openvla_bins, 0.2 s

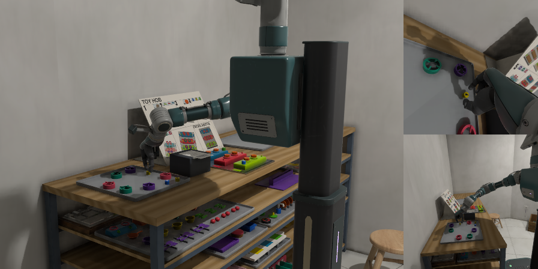R -202 125 1684, 2 98 19, -48 -16 86, 15, tips 15 26 124, 15 68 126, 7 43 74, -10 40 66, -21 39 60. Base. Camera 484, 0 -98 -20

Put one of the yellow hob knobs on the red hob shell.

128 135 129 128 128 128 38 128 128 128 128 128 128 128 128 128 128 128 128 128 128 128 128 128 128
